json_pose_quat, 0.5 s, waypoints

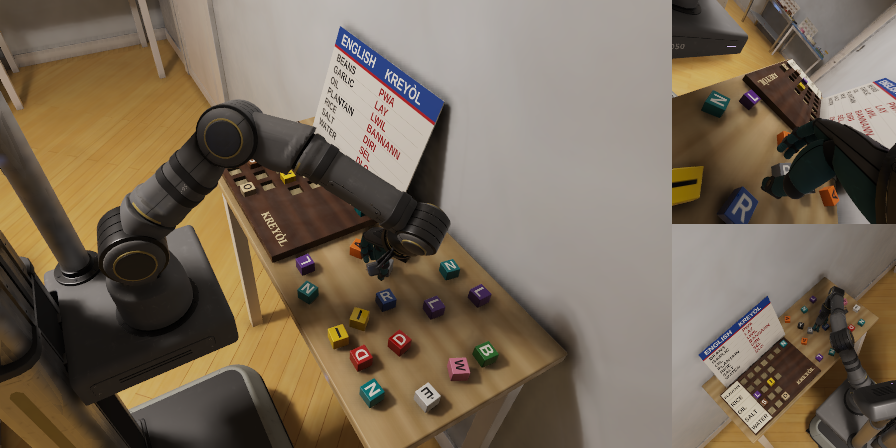R 445 -142 72, 0 0 -100, 5 100 0, 36, tips 12 15 105, 18 63 105, 3 64 105. Base. Camera 101 -632 755, 34 64 -69, 88 -47 0
{"arm": {"position": [0.445, -0.142, 0.072], "rotation": [0.001, -0.027, -1.000, -0.002], "gripper": 0.036, "thumb": [0.012, 0.015, 0.105], "index": [0.018, 0.063, 0.105], "middle": [0.003, 0.064, 0.105]}, "base": [0.000, 0.000, 0.000]}

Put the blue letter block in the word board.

{"arm": {"position": [0.447, -0.186, 0.043], "rotation": [-0.001, -0.029, -1.000, 0.001], "gripper": 0.037, "thumb": [0.013, 0.014, 0.105]}, "base": [0.000, 0.000, -0.001]}
